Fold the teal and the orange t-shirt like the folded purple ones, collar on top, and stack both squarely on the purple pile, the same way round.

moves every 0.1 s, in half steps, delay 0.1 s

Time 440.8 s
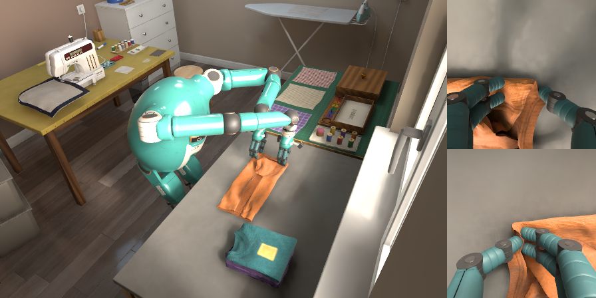C539 R561759548489598482447479418000t500493642i512506645m488506645e499689532 L532760567494599490557512581044t500531645i512470647m488470647e556693644

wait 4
L500502498t500499500i500502500m500502500
L500502498498500500500t500496499i500503499m500504499
L498502496t500487497i500509498m500510498
L498502496496500502500t500479494i500515496m500516496
Lt500479493i500517496m500517495
L500500498496500502500t500484494i500515496m500515496
L500500498496500502500t500490497i500510498m500510498
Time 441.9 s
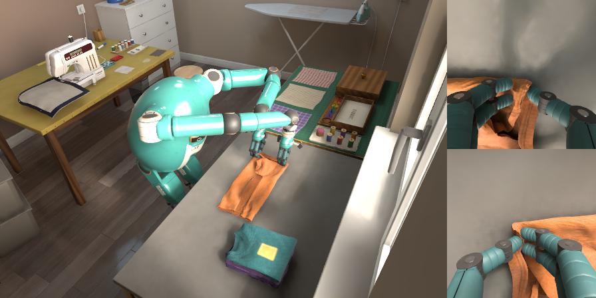C539 R561759548489598482447479418000t500493642i512506645m488506645e499689532 L531760567493599488557514581007t500510639i512486643m488487643e556693645

L500502498496500502500t500495500
L500502498496500504500t500498501i500504500m500504500
L500500498494500504500t500498501i500503500m500503500
L500500498494500504500t500498501i500503500
L500500498492500504500t500496499i500505499m500505499
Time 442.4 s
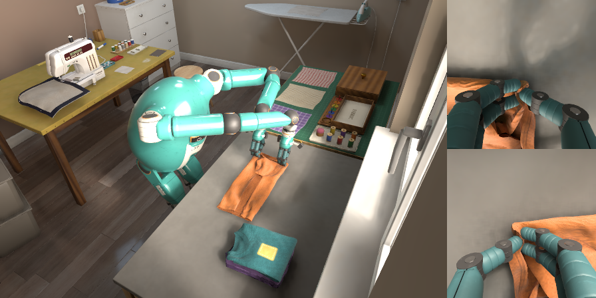C539 R561759548489598482447479418000t500493642i512506645m488506645e499689532 L531761566490598484557519580000t500506640i512491643m488492643e555693647

L500502498490500506500t500493498i500507498m500507498
L500502500490500506500t500491496i500509497m500509497
L500502500488500508500t500489495i500510496m500511496
L498502500486500508500t500489495i500511496
L500502498488500508500t500488494m500512495
